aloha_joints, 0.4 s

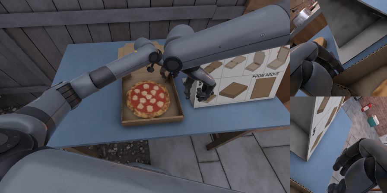R joints 118 47 -109 122 114 -94 155, 421 -112 946, -30 0 -95, 21 -97 -7, 26, tips 17 25 124, 25 68 125, 6 68 125, -13 40 66. L joints 44 33 -44 94 68 -56 -18, 606 -20 843, 6 -16 -99, -37 91 -17, 32, tips 16 -21 123, 26 -69 125, 6 -70 125, -13 -41 67. Torso joints 601. Base. Head 12 56. Camera 120 14 1344, 55 11 -83, 20 -98 0
[0.768, 0.569, -0.776, 1.638, 1.185, -0.974, -0.320, 0.34, 0.016, -0.021, 0.123, 0.026, -0.069, 0.125, 0.006, -0.070, 0.125, -0.013, -0.041, 0.067, 2.066, 0.828, -1.900, 2.137, 1.988, -1.637, 2.710, 0.27, 0.017, 0.025, 0.124, 0.025, 0.068, 0.125, 0.006, 0.068, 0.125, -0.013, 0.040, 0.066, 0.601, 0.000, 0.000, 0.000, 0.202, 0.980]

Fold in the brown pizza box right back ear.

[0.776, 0.563, -0.790, 1.640, 1.164, -0.986, -0.297, 0.26, 0.017, -0.021, 0.123, 0.024, -0.061, 0.125, 0.006, -0.063, 0.125, -0.013, -0.041, 0.067, 2.066, 0.828, -1.900, 2.137, 1.988, -1.637, 2.711, 0.27, 0.017, 0.025, 0.124, 0.025, 0.068, 0.124, 0.006, 0.068, 0.125, -0.013, 0.040, 0.066, 0.601, 0.000, 0.000, 0.000, 0.202, 0.980]
